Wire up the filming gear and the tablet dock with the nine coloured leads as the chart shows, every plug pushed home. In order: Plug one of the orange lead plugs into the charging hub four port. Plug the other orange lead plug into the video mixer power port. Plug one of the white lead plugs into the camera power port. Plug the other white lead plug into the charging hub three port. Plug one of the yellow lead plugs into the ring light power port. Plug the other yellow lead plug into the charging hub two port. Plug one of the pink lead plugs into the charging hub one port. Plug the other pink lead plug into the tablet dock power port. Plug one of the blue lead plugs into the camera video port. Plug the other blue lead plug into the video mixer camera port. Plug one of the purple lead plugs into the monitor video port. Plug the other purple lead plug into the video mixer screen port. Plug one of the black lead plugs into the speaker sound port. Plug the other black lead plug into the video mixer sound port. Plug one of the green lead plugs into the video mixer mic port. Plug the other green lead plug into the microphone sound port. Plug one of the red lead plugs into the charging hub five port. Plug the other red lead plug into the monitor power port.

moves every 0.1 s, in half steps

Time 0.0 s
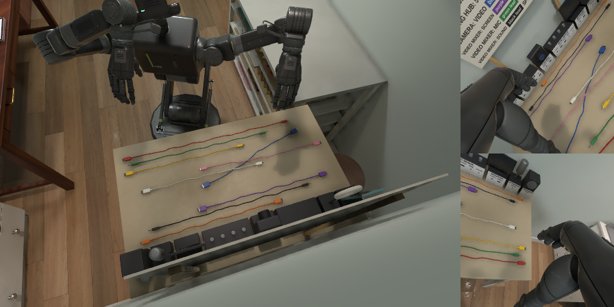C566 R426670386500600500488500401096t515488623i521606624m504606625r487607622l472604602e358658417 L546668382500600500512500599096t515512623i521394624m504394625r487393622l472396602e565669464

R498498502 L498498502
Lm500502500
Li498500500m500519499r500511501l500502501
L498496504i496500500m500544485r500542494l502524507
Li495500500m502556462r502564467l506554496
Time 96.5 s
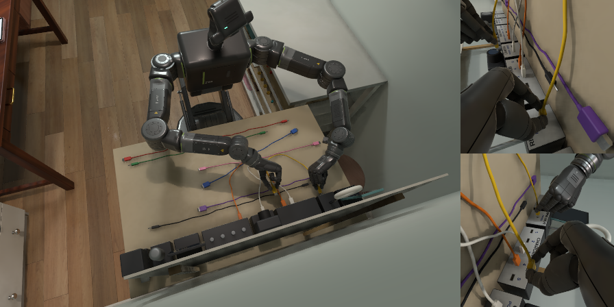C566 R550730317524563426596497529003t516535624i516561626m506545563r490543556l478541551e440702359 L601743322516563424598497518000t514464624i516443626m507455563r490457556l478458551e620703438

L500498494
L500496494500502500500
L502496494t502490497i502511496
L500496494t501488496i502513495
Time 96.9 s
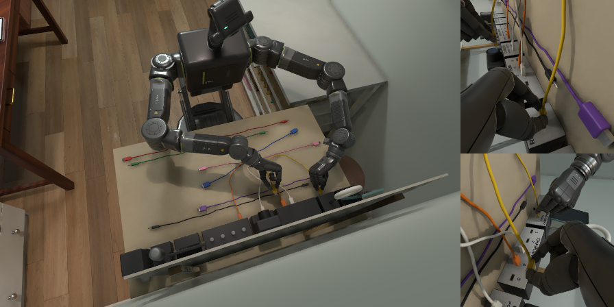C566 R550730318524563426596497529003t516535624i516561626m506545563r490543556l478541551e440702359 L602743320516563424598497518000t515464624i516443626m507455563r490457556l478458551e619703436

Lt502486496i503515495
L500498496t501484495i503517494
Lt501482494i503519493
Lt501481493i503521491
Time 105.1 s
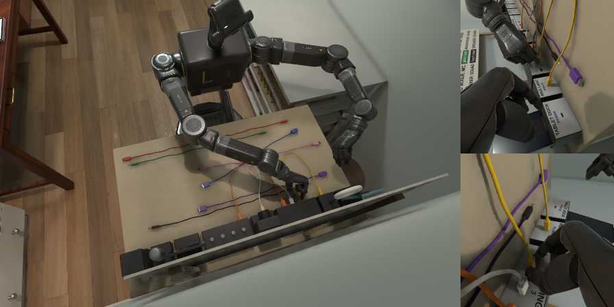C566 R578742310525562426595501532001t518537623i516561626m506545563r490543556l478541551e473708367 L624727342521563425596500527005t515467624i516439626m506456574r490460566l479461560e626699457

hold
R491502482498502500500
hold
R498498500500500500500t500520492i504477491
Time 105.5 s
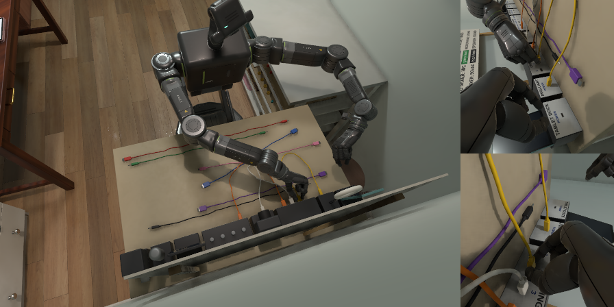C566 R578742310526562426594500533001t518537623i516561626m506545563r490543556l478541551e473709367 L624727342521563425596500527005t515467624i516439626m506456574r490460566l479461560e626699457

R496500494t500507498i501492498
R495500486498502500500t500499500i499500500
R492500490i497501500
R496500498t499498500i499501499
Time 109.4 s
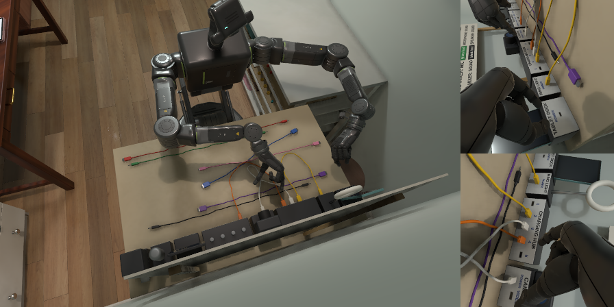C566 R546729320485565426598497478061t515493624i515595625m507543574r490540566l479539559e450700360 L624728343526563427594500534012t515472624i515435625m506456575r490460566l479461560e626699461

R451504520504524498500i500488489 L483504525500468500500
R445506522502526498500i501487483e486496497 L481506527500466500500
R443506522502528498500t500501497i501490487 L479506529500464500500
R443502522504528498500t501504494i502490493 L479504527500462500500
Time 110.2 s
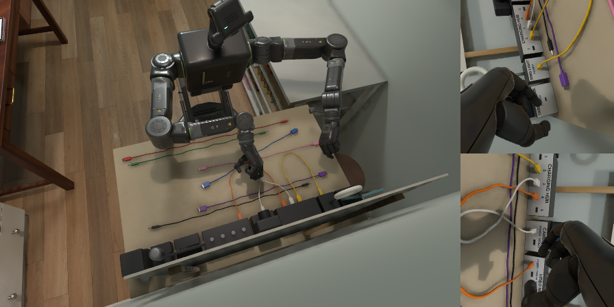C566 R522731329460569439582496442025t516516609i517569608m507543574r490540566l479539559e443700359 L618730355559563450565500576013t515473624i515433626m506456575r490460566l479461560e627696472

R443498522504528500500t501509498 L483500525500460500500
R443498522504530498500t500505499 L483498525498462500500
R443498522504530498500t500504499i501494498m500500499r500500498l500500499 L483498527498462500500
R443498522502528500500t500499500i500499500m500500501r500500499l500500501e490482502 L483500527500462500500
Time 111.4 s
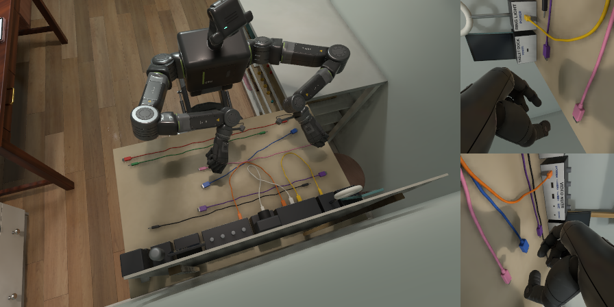C566 R486738343436573477533500406012t517528606i518566607m507544574r490540566l478539560e433686361 L610736373577563509488500599013t515473624i515433626m506456575r490460566l479461560e623693450

R467512513502516498500e492480506 L491508516500480500500
R480510509502510500500e496492502 L494506510500486500500
R490504506e502494502
L496500502502498500500
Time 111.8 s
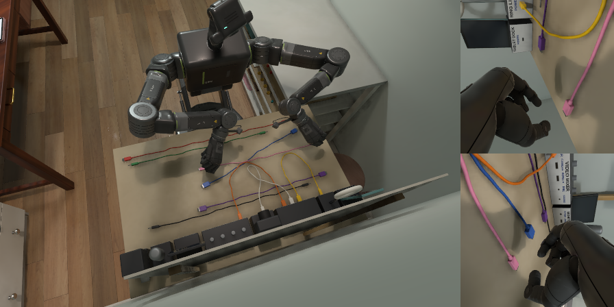C566 R481741345435574483525500403012t517528606i518566607m507544575r490540566l478539560e431683362 L609738376575563517478500597013t515473624i515433626m506456575r490460566l479461560e622693446

L498496502
hold
hold
R498504500500502500500 L496502500
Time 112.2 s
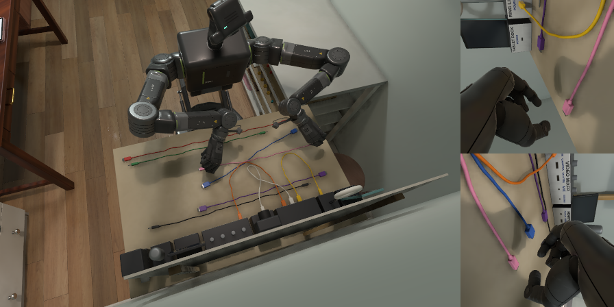C566 R481741345435574483525501403012t517528606i518566607m507544575r490540566l478539560e432682362 L608738376575563518478500597013t515473624i515433626m506456575r490460566l479461560e622693446

R496512500e504496500 L496510500500498498500
R494524500500502498500e508490502 L494524500500496498500
R494530500500502498500e510488502 L494530500500494500500
R494532500500502498500e516484505 L494532502
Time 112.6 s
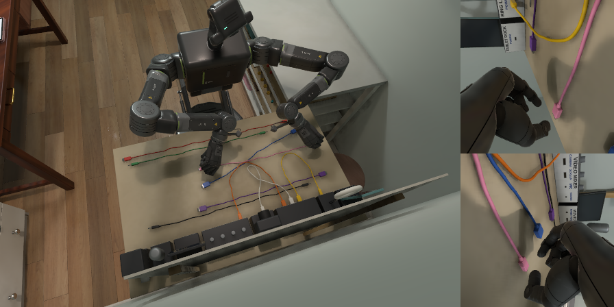C566 R480747344435574485524501403012t517528606i518566607m507544575r490540566l478539560e433681363 L608744376575563520474499597013t515473624i515433626m506456575r490460566l479461560e621695443

R496528500e518484505 L494528502498498500500
R496520502498502500500e516488503 L496522502
R496518502e514496501 L498518502
R498510500e508498500 L500510500
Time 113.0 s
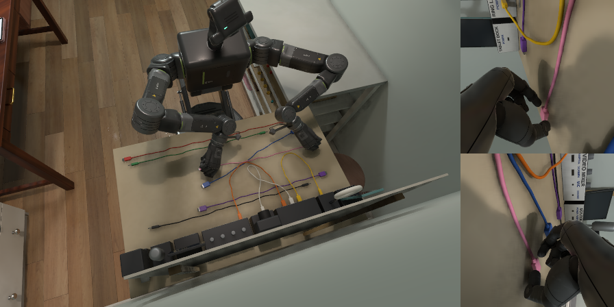C566 R480751344435574485523500403012t517528606i518566607m507544575r490540566l478539560e436678363 L607749376575563520474500597013t515473624i515433626m506456575r490460566l479461560e621697442

R498504502
hold
R498500502
Rt501499500
Ri500500501
Rt501502501i500498501 Lt500498500i500503500
Rt500505501i500496501 L498498502t500495500i500506500
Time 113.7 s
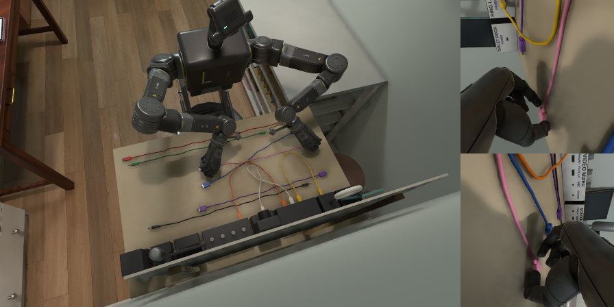C566 R480752344435574485523500403011t517528606i517565608m507544575r490540566l478539560e437678363 L608749376575563520474500597012t515473624i515435626m506456575r490460566l479461560e621697442

Ri500495500
Ri501495500 Lt500496500i500506500
Ri501495500 L498498500t501496500i501506500
Rt501501500i501495500 Lt500496500i501507499
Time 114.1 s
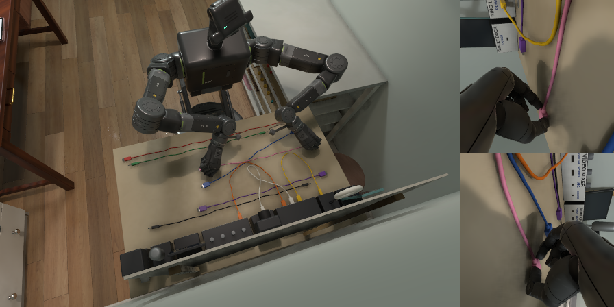C566 R480751344435574485523500403004t517533607i518561608m507544574r490540566l478539560e437678363 L607749376575563520474500597005t515468624i515440626m506456574r490460566l479461560e621697442

Rt501502500i501495500 Lt500499500i500504499
Rt501503499i501495500 Lt500495498i501508497m500500499r500500499l500500499
Rt501500499i500499499 Lt501490497i502512496m500500497r500500497l500500497
Rt500502498i500497498m500500498r500500498l501500498 Lt502487496i503514495
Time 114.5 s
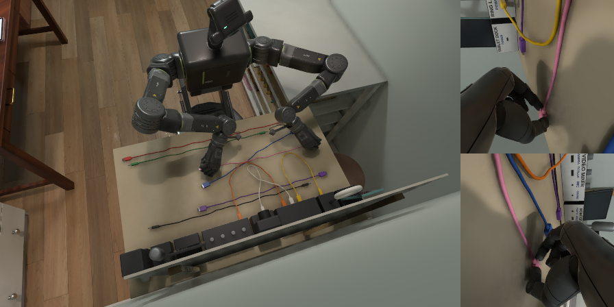C566 R480751344435574485523500403003t517533607i519559608m507544574r490540566l478539560e437678363 L607749376575563520474500597004t515468624i516441626m506456573r490460564l479461558e621697441

Rt501505497i501494497m500500497r500500497l501500497 Li502513495m500500497r500500497
Rt501506497i501494497 Li502514495m500500497r500500497l501500498
Rt501506497i501493497m500500497r500500497l501500497 Lt501487496m500500497l501499498
Rm500500497r500500497 Lm500500497r500500497l501499498
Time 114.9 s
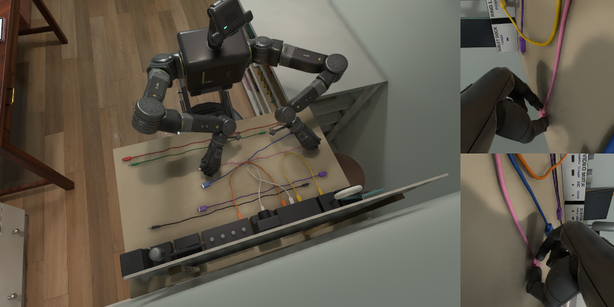C566 R480752344435574485523500403002t517534606i518558607m507544571r490540563l479539556e437678363 L607749376575563520474500597004t515467624i516442626m506456569r490460561l479460555e621697441

Rm500500497l501500498 Lm500500497r500500497l500500498
R498496502m500500497r500500497l500500498 L498494502
R498492502 L498490502t502487496m500500497r500499497l500500498
R498488502t500505498i501494498m500500497r500500497l500500498 L498486502t502489497i502511496m500500497l500499498
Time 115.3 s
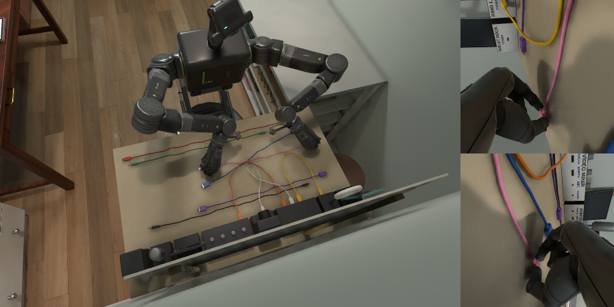C566 R480751344435574485523500403002t518534606i518558608m507544567r490540560l479539554e437678363 L607748376575563520474500597004t515467624i516442626m506455566r490459558l479460553e621697442

R498486502t500503499i501496499m500500497r500501497l500501498 L498484502t501493498i501507498
R498488502t500502499i501497499r500501498 L498488502t501494499i501506499r499498500l500499499
Rr499502499l500501500 Lr499499501
Li501507498m500500501l500500501
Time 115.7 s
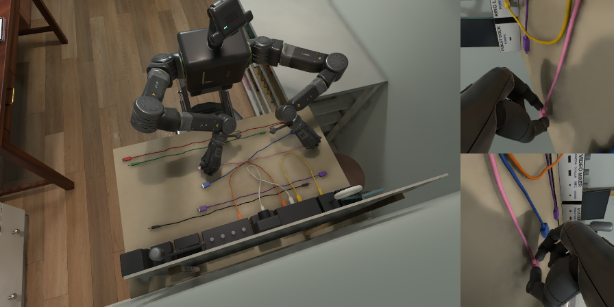C566 R480749344435574485523500403002t517534606i519558608m507544565r490541558l479540552e436677364 L607747376575563520474500597005t515468624i516441626m506455565r490458557l478459552e621697442

Ri500497498m500500501r500501501 Lr500500501
hold
hold
R498496502t500504498i501495497 L498492500t501490497i501510497
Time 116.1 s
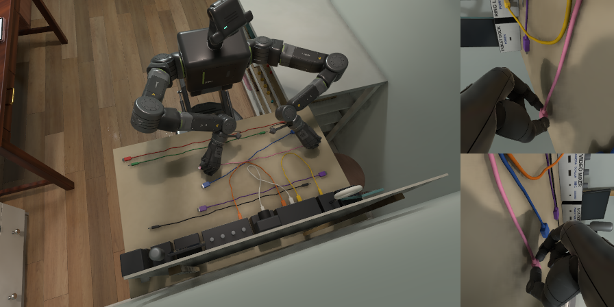C566 R480749344435574485523500403002t517534606i518558608m507544566r490542559l479540553e436677364 L607747376575563520474500597005t515468625i516441626m506455566r490458558l478459553e621697442

R498488502t500506497i501494496m500501499r499501499l500501499 L498484502t501487496i502512496m500500499r500500499l500500499
R498472502500498500500i501493496m500501498r499501498 L496468504500502498500t501486496i502514496m500500498
R498456502500494500500 L494450510500506498500i502514495r500499498l500499499
R498438504500490500500t501507497m500500498l500500499e481456519 L489432516500512500500m500500498
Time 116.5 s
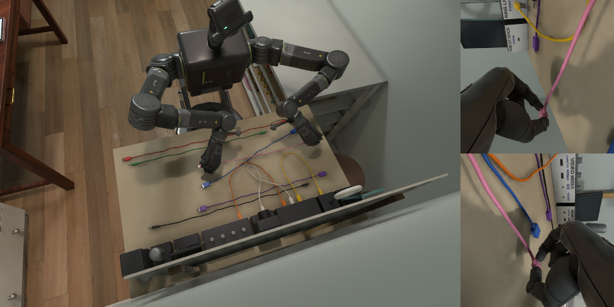C566 R480743344435574483525500403003t517534606i518558608m507545564r490543557l478541552e434674365 L607739377576563518477500597004t515467624i516442626m506455564r490457557l478459552e622695444

R500426506500486498500r500500499e481432531 L489418520500518500500e512466543
R502424508500480498500e475436535 L487412522500526500500
R502428508500476500500e463454529 L485416523500532500500
R502440508502470500500e457472524 L487432518502536500500
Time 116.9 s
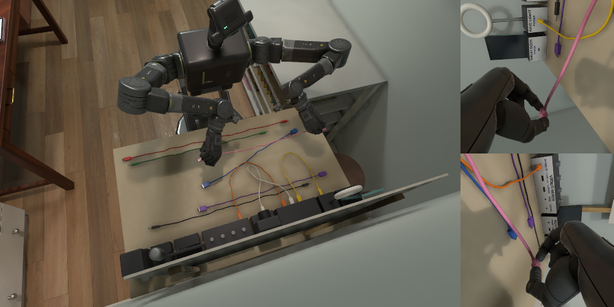C566 R481727346439574473540500408002t518534606i518558608m507545563r490543556l478541551e429662371 L604722381578563502497500600004t515468624i516442626m506455563r490457556l478458551e624689455

R502448506500466500500 L490448510500538500500t502486496l500500499
R502460504500466500500 L490472500500538500500t502483494i503516494
R504468502500466500500e452506508 L490488490500538500500t502481493i503518493
R508482498500464500500 L489502480500538500500t503478492i504521492l501500500
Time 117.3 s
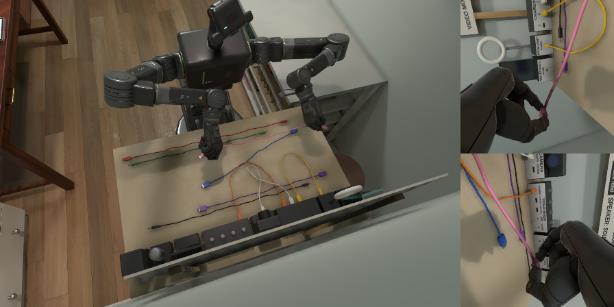C566 R483720346447574458562500422002t518534606i518558608m507545563r490543556l478541551e418660375 L603717379575563480525500597003t515467624i516442626m506455563r490457556l478458551e626691467

R510494494500464500500 L489512470498540502500t503476491i504524490
R516500489500464498500 L488518461498540502500t503474490i504526488
R521504487500464498500 L486518453498538502500t505474489i501528486
R525506483500466500500i502492496r500501499 L484518445500538500500t507474489
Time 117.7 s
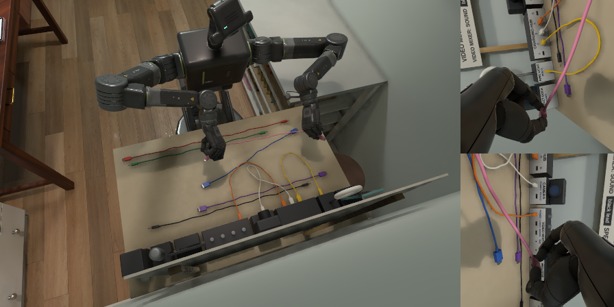C566 R487720343460574446581500441002t518534606i518558608m507545563r490543556l478541551e411664375 L600721369566563460551501586003t513466624i516442626m506455563r490457556l478458551e627695471

R531508479502466500500t500509496i502491495 L482516437500540500500i505527487
R537508473502464498500t500507497i501493497l500501499 L479514429498540502500
R539508472500464498500t500508496i501492495 L477512423498540502500e496488458
R545508468500464498500t501510496i502490495 L475510417498540502500
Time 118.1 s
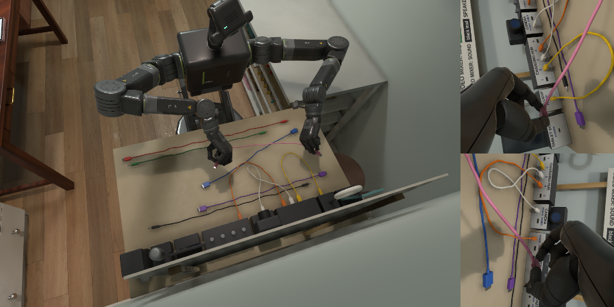C566 R495722337473575439592501460002t517534606i518558608m507545563r490543556l478542551e408669373 L596724355553563444571502570003t516467624i516442626m506455563r490457556l478458551e626694465

R551508464500464498500t501511494i502489493l501500500e512514488 L475508415498540502500
R556510460500464498500t501513494i502487493 L475514417500538500500
R560508458500464498500t501514492i502486491 L475518421498536500500
R562508458500464498500t501515492 L473528425498532502500
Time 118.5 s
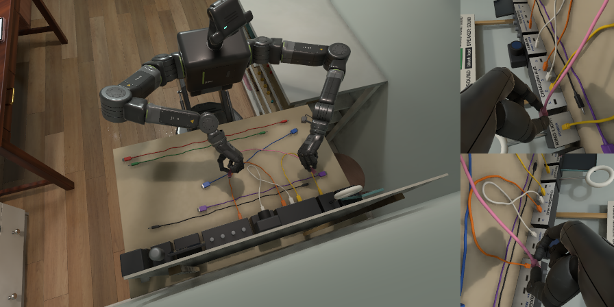C566 R510724327492575434599501489002t517534606i521557608m507545563r490543556l478542550e412672370 L589728334534563430589503545003t516467624i516442626m506455563r490457556l478458551e624692452

R564508459500466498500 L475534433498530502500
R564510457500466498500t502514492 L476540443500526500500
R562512458500466500500 L482542453498520500500
R558516460500470500500 L487540465498514500500t502477491i505524489
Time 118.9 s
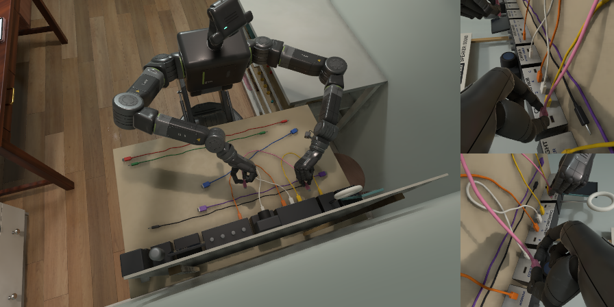C566 R524727318508575434599501513002t516534606i520557608m507545563r490543556l478542550e421675366 L585737322521563425595504530003t516467624i516442626m506455563r490457556l478458551e620699439

R556518462500474498500 L493534478t501485495i503516494m500499499r500500499
R549518466500476498500 L497524486500504498500t500488496i502513495
R541516472500480498500e541542484 L500516490
R529512481498486498500 L500506492
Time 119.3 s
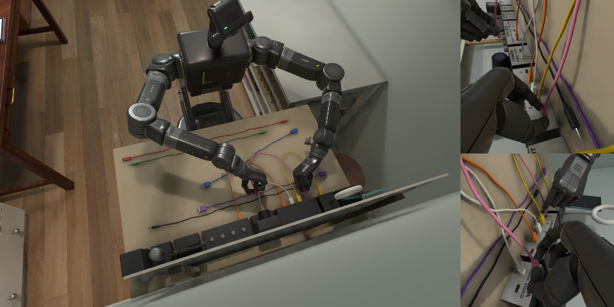C566 R535731311519575437596500528002t516534606i520557608m507545563r490543556l478542550e431683362 L585742319519563425596503527004t516467624i516442626m506454562r490457556l478458551e618704435

R518506489498492500500 L498502496t501487496m500500501
R506502496t503513494i501487492
R500500500500498498500t503508497i500491495
R496498502t503506497i500493495
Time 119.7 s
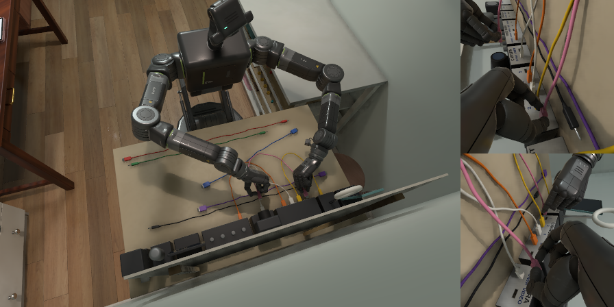C566 R536733310521575437595500531002t518533607i518557608m507545563r490543556l478542550e433686361 L585742318519563425596503527004t516467624i516442626m506454563r490457556l478458551e618704434

Ri501493496
R498496502t501507496
hold
hold
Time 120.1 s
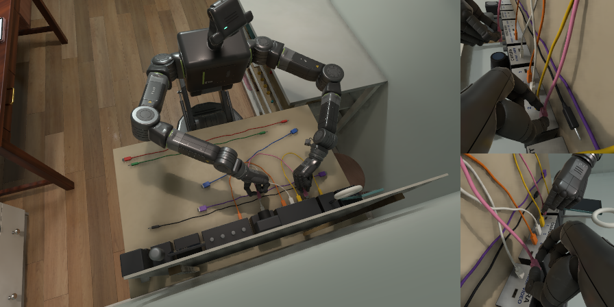C566 R536732310521575437595500531002t518533607i518557608m507545563r490543556l478542550e433686361 L585743318519563425596503528004t516467624i516442626m506454563r490457556l478458551e618704434

L498496500500502500500
L500496498500504500500
L500496496500504500500
L500498494500504500500
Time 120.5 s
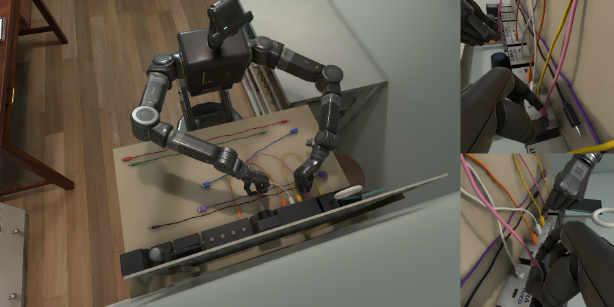C566 R536732310521575437595500531002t518533607i518557608m507545563r490543556l478542550e433686361 L586742317518563425597503525004t516467624i516442626m506454563r490457556l478458551e618705434

L500498492
L500496492500502500500
L500496494
L502496494500502500500t501486496i503514495
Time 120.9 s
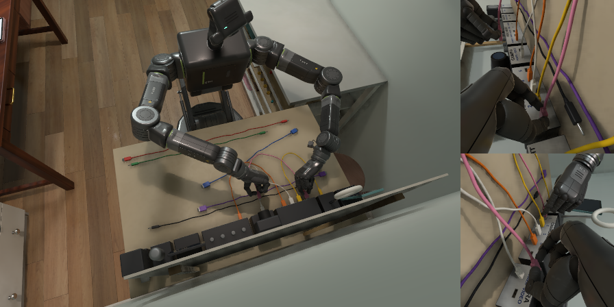C566 R536732310521575437595500531002t518533607i518557608m507545563r490543556l478542550e433686361 L586742316516564425597503524004t516467624i516442626m506454563r490457556l478458551e617706432

Lt501483495i503517494
L502498496t501480493i504520492
Lt501478492i503523491
Lt501476491i503526489
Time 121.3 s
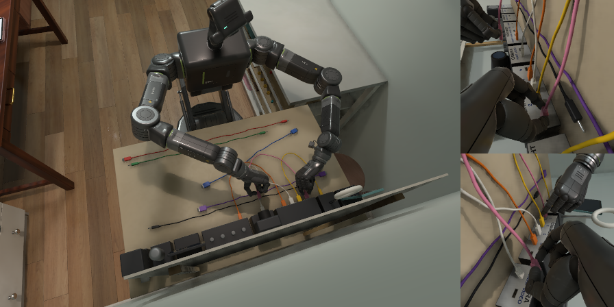C566 R536732310521575437595500531003t518533607i518557608m507545563r490543556l478542550e433687361 L586742315516564424597504523003t516466624i520442626m506454563r490457556l478458551e616707431

Lt502474489i501528487
hold
hold
Rt499507497 L500498496t504472488i505529486
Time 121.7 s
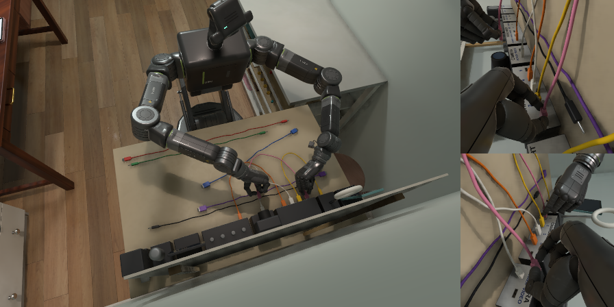C566 R536732310521575437595500531003t518533607i518557608m507545563r490543556l478542550e433687361 L586742315516564424597504523003t515466624i516442626m506454563r490457556l478458551e616707431

L500498494498498500500i505530485
L502498492496496504500
L502500492494494506500
L502500492494492508500
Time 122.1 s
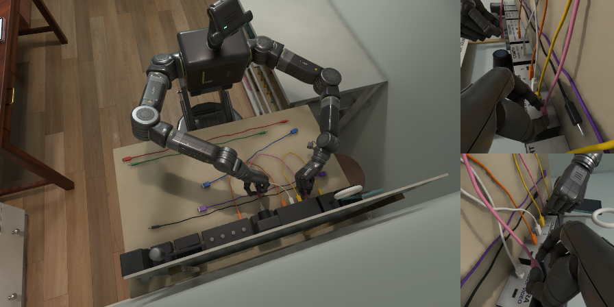C566 R536732310521575437595500531003t517533607i518557608m507545563r490543556l478542550e433687361 L586742315515562423596507525003t517466624i516442626m506454563r490457556l478458551e616708432

L502498492494492504500
L504498490
L506498490496498500500
L508500490494502498500
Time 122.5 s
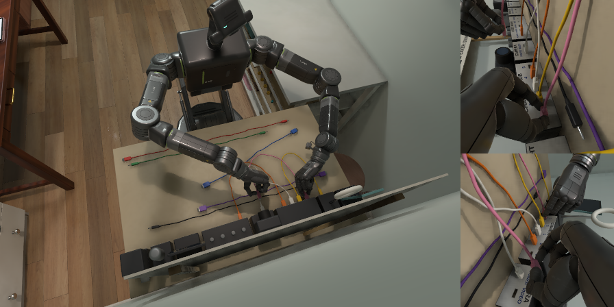C566 R536732310521575437595500531003t517533607i518557608m507545563r490543556l478542550e433687361 L586742315516561422596509527003t517466624i517442626m506454563r490457556l478458551e617709432

L510500492496506498500
L510498490500506500500
L508496490504502502500
L506496490504496500500
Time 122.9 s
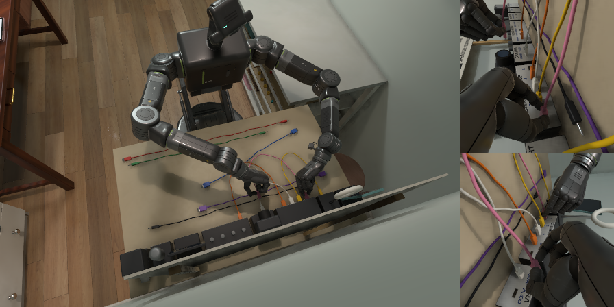C566 R536732310521575437595500531003t517533607i518557608m507545563r490543556l478542550e433687361 L586742315513562423597509523002t517466624i517441626m506454563r490457556l478458551e616710432

L504496490502492500500
L502498490498488500500
hold
L506500490494500498500t501472488
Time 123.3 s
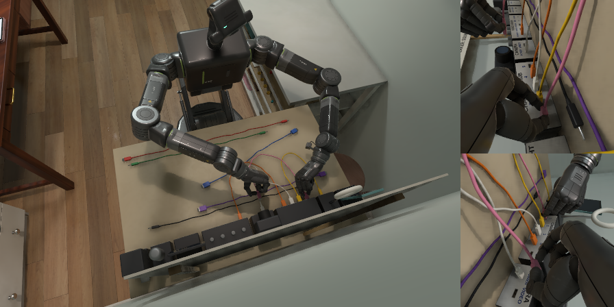C566 R536732310521575437595500531003t517533607i518557608m507545563r490543556l478542550e433687361 L586742314516563424596509528003t517466624i517442626m506454563r490457556l478458551e616708432

hold
hold
hold
L506498492500500500500
